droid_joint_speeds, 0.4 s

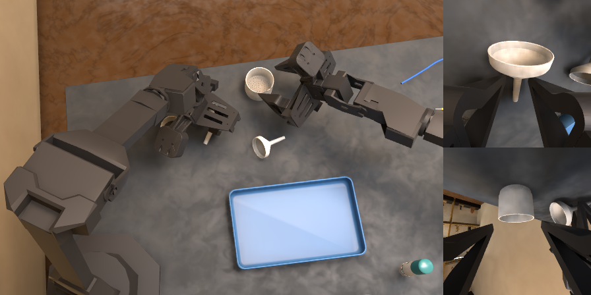R joints 58 54 51 2 18 -3, 450 155 66, 44 71 -55, -86 51 -2, 66. L joints 25 14 116 17 50 165, 373 272 18, -7 -22 -97, -48 -85 22, 31. Camera 44 253 909, 31 0 -95, 0 -100 0

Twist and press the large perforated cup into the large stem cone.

[0.00, 0.00, 0.00, 0.00, 0.00, 0.00, 0.00, 0.00, 0.01, 0.00, 0.02, 0.00, -0.04, 0.84]
